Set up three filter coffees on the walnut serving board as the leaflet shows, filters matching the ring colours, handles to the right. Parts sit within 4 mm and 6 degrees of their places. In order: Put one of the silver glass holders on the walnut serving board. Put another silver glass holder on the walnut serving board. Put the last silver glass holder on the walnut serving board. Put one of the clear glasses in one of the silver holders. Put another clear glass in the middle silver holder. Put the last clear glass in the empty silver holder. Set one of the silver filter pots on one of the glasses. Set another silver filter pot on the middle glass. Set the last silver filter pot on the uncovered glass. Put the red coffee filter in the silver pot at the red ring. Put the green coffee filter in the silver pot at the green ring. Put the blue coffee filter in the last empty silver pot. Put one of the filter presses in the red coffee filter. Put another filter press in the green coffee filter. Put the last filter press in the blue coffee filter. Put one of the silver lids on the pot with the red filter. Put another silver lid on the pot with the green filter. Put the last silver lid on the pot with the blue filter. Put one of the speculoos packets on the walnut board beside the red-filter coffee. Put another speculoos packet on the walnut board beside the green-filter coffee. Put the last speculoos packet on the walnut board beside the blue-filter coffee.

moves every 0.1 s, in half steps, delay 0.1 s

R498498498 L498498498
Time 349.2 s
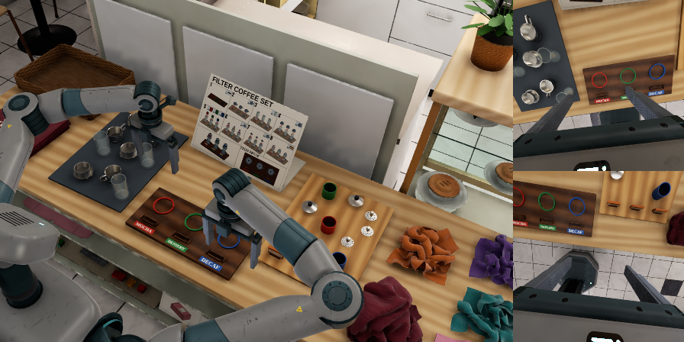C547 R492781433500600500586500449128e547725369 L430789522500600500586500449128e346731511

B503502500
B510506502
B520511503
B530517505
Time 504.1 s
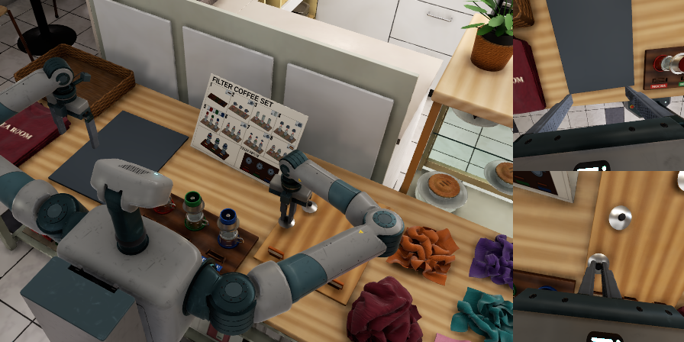C547 R534829501500600500589500454014e587754435 L361789548500600500589500454128e299746495

R385430518
R383432518
R383436518
R381440517
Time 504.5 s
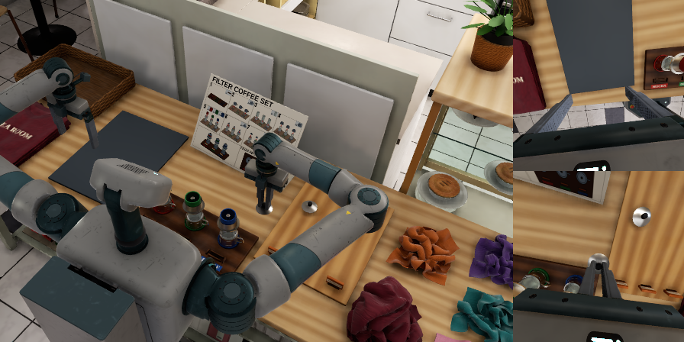C547 R514817505500600500589500454014e577747448 L361789548500600500589500454128e299746495

R379442519
R377444518
R376446520
R376448520e401460565
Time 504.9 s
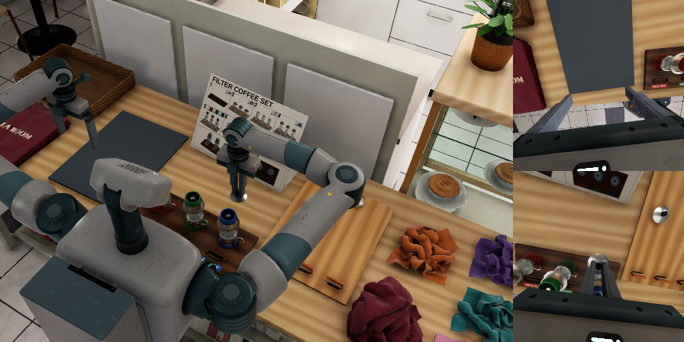C547 R492806509500600500589499454014e563740462 L361789548500600500589500454128e299746495

R376452520
R374454520
R372460520
R372462520
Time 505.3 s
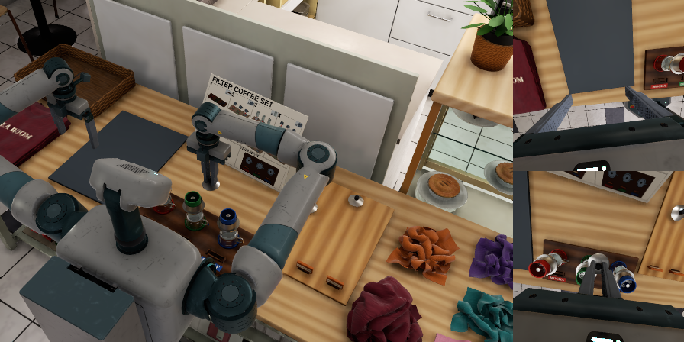C547 R470798513501600499589499454014e544733473 L361789548500600500589500454128e300746495

R371470519
R370478521
R372496520
R385516518
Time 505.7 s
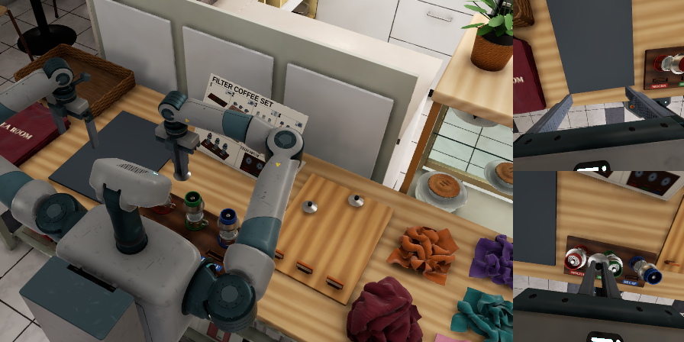C547 R446792517501600499589499454014e523730481 L361789548500600500589500454128e300746495

R419532512
R456536506
R486526501
hold
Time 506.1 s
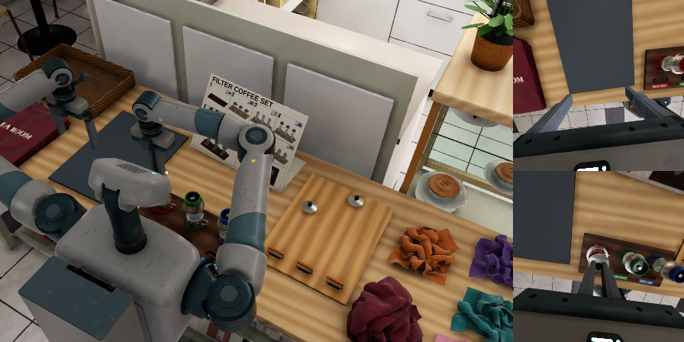C547 R430797520501600499589499454014e507732485 L361789548500600500589500454128e300746495

R501502496
hold
hold
R500506498
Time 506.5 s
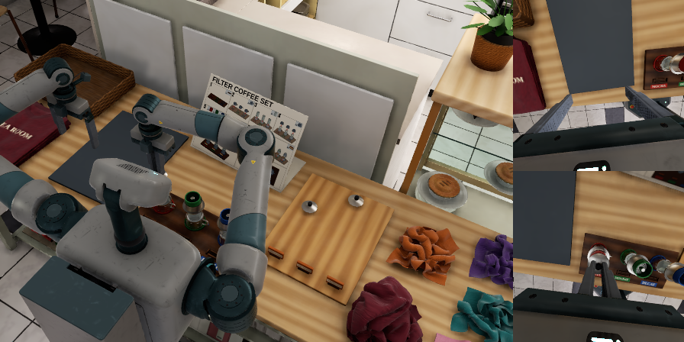C547 R430799520500600500589500454014e507733485 L361789548500600500589500454128e300746495

R500514498
R500520498
R500518498
R500514498
